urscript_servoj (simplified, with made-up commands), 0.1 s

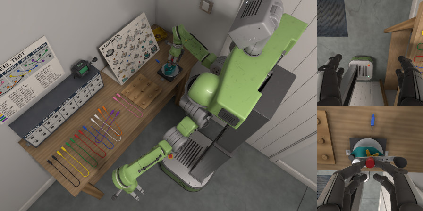R joints 4 -33 84 54 132 132 -146, 446 -219 126, 0 0 -100, 6 -100 0, 20, tips 18 -17 147, 18 18 147, -18 15 146, -18 -15 146. L joints 80 -20 64 72 111 158 -148, 150 567 152, 1 -1 -100, 100 0 1, 126, tips 18 74 147, 18 -74 147, -18 -74 147, -18 74 147. Torso joints 787. Base. Camera -26 639 1309, 26 -39 -88, -79 -62 4
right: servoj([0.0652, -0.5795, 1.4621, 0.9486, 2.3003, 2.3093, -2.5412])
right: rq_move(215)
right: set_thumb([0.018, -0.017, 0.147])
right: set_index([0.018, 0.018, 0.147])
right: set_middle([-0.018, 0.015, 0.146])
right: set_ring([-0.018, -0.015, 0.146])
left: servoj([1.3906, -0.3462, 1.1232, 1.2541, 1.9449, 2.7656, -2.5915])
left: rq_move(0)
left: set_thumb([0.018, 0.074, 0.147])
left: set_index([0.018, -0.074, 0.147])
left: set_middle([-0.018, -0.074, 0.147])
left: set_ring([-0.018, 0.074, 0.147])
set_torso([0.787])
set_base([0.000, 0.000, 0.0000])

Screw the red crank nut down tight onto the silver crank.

right: servoj([0.0522, -0.5630, 1.4270, 0.9825, 2.2820, 2.3347, -2.2811])
right: rq_move(250)
right: set_thumb([0.018, -0.005, 0.142])
right: set_index([0.018, 0.002, 0.140])
right: set_middle([-0.018, 0.001, 0.140])
right: set_ring([-0.018, -0.001, 0.140])
left: servoj([1.3906, -0.3454, 1.1210, 1.2551, 1.9459, 2.7645, -2.5905])
set_base([0.000, 0.000, 0.0001])
